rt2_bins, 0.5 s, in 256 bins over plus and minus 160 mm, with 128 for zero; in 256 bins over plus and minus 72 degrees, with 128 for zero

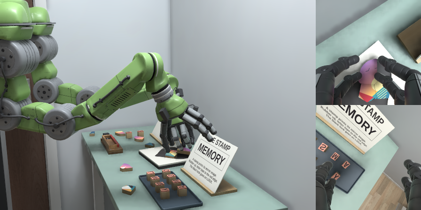R 588 -304 990, 48 6 -88, 74 -56 37, 126, tips 18 -74 147, 18 74 147, -18 74 147, -18 -74 147. L 640 62 859, 29 -12 -95, -37 -93 0, 33, tips 18 25 147, 18 -24 147, -18 -20 148, -18 20 148. Base. Camera 395 -1426 1337, 9 97 -21, 100 -9 -2

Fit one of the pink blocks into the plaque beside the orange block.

0 128 128 128 128 128 128 0 128 128 128 128 128 128 128 128 128 128 128 128 125 128 121 128 128 128 188 128 128 128 128 128 128 128 128 128 128 128 128 128 128 128
